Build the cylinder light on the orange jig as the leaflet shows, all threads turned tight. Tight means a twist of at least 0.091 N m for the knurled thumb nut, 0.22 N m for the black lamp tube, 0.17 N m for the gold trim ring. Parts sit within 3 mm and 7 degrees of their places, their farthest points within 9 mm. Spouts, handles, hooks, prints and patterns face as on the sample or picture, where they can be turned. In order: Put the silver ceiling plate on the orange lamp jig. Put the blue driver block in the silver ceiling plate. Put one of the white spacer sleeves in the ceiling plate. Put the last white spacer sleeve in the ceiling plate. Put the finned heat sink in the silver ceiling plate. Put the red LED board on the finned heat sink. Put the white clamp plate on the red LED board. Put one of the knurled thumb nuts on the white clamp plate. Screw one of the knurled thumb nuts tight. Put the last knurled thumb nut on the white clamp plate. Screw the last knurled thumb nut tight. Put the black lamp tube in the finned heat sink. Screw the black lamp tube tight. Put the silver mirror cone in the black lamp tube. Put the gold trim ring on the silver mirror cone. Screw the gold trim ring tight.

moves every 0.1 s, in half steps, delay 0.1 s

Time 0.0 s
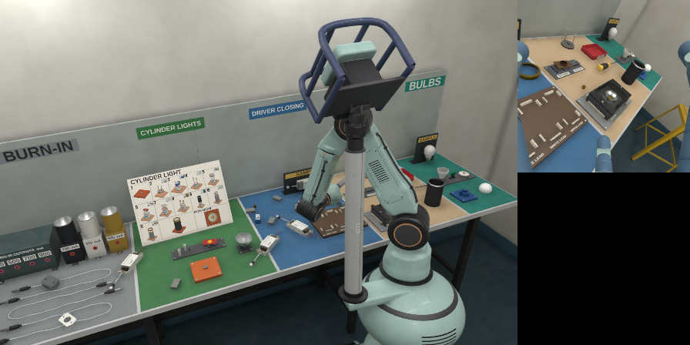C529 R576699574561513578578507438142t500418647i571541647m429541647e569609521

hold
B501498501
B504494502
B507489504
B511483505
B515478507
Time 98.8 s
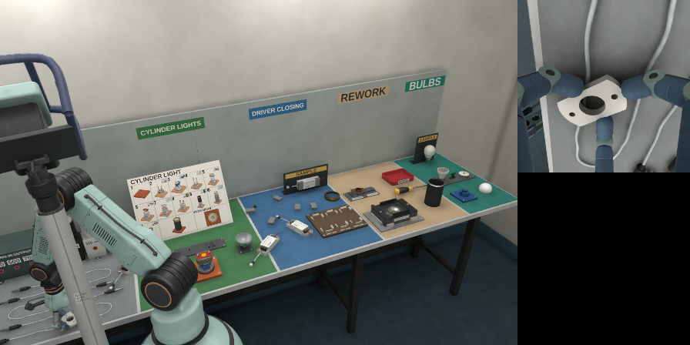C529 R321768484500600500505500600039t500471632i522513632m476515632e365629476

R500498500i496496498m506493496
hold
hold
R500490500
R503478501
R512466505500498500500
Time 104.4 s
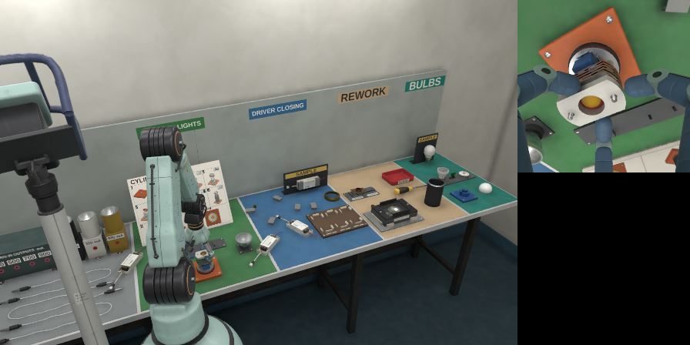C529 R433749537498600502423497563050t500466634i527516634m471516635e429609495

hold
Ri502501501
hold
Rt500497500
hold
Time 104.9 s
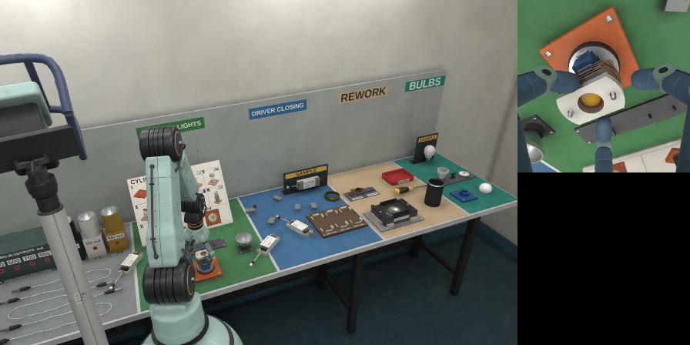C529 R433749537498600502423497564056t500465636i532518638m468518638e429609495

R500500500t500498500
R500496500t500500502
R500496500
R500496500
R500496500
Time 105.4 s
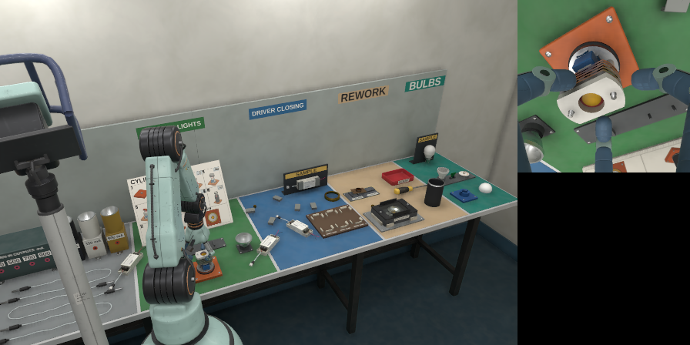C529 R433748537498600502423497563057t500464638i532518638m468518638e429609495

R500494500
R500490500
R500486500
R500484500
R500490500
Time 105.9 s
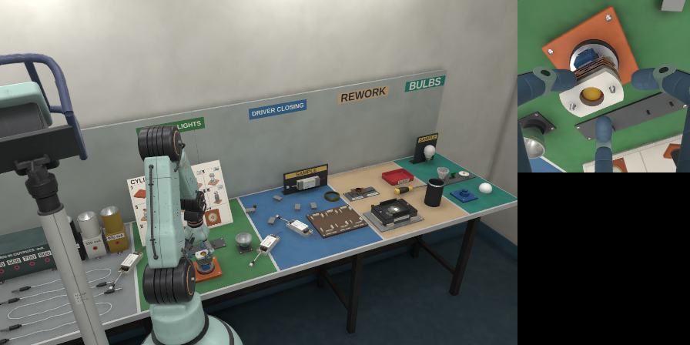C529 R433745537498600502423497563057t500464638i532518638m468518638e429607492

hold
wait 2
Rt500494504i505503504m495503504
Rt500479509i517510509m483510509
Rt500465510i526515510m473515510
Rt500463505i532519505m467519505
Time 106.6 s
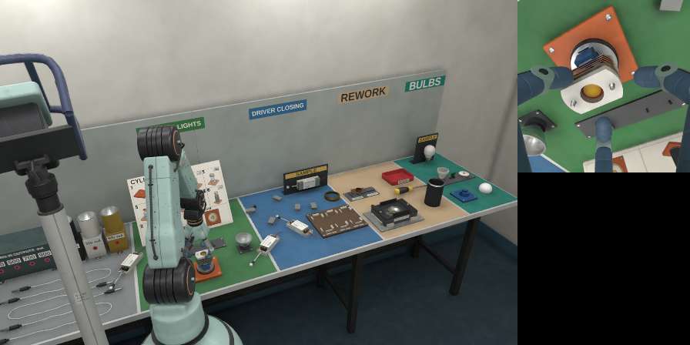C529 R433745537498600502423497563081t500451645i542524645m459524644e429607492

Ri525514500m475514500
Rt500488498m486508498
Rt500495499
Rt500498499
hold
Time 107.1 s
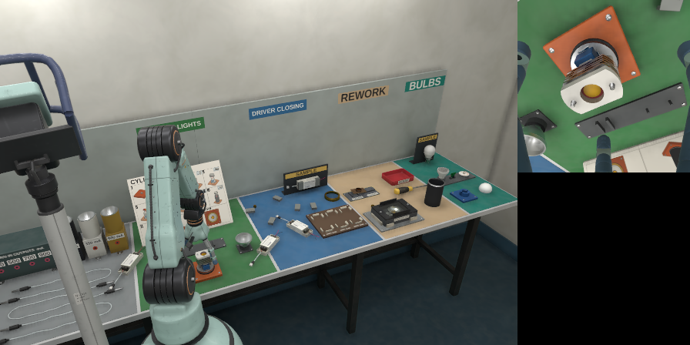C529 R433745537498600502423497563142t500418647i571541647m429541647e429607492

R500496500
R502476499
R505456504
R522446529
R541448558499500498500t500506500i495497500m505497500
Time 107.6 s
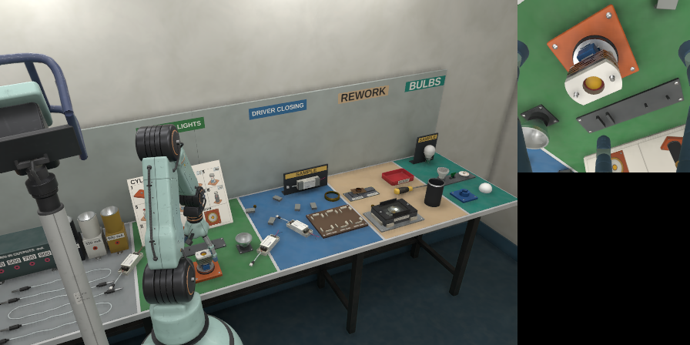C529 R434738538498600502423497563142t500418646i571541647m429541647e430604486

R555466575t500513500i490494500m511494500
R560484586499500498500t500512500i490494500
R564498589499500498500t500510500i491495500m510495500
R563508587499500498500t500506500i491495500m510494500
R555520575499500498500t500505500i490495500m510494500
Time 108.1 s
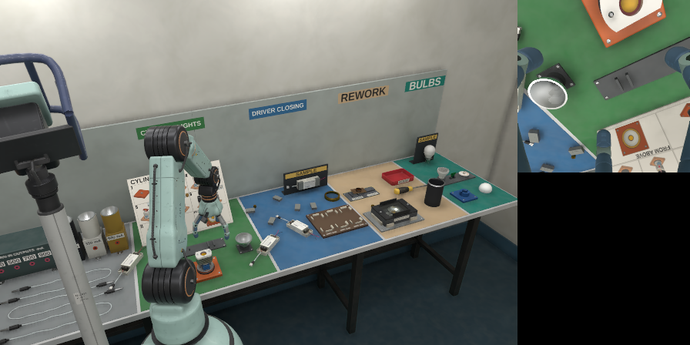C529 R450732560499600501423499563119t500433647i559534647m442534647e436612499

R543528561t500504500i491495500m510494500
R529532539501500497500t500506500i491495500m510494500
R515530521t500507500i490494500m510494500
R505518509t500508500i490494500m510494500
Rt500509500i490494500m510494500
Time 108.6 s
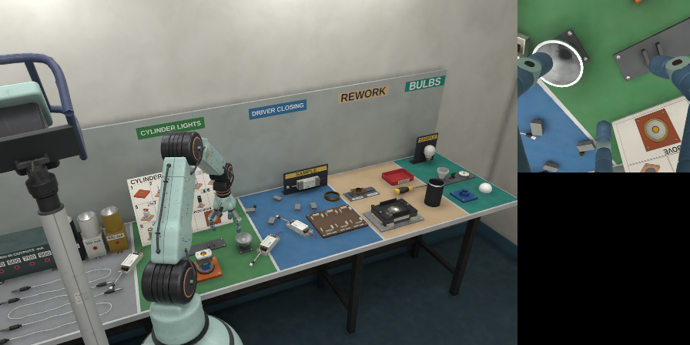C529 R459740572500600500423500563091t500442647i545526647m457525647e441620509

Rt500509500i490494500m510494500
Rt500508500i490494500m511494500
Rt500511500i489494500m511494500
Rt500512500i489494500m511494500
Rt500512500i489493500m511494500
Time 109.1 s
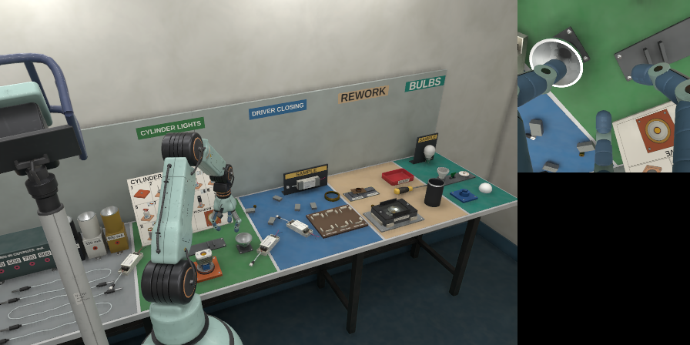C529 R458740572500600500423500563055t500458647i529517647m473516647e440620508

Rt500512500i493496500m505497500 B500499500
Rt500513500i494497500m505497500 B500497500
Rt500513500i496498500 B500495500
R502500499t500502499i494497498m505497498 B500493500
Rt500503500i499499500m501499500 B500491500
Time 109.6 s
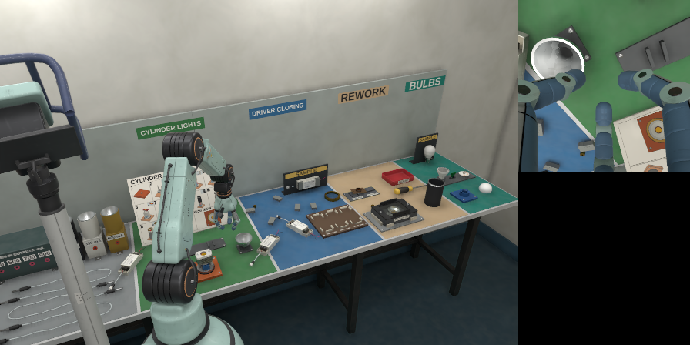C529 R460740572500600500423500563031t500475647i520512647m481511647e442620509

Rt500503500 B501489500
Rt500504500 B501487500
B501485500
B500483499
B500481499
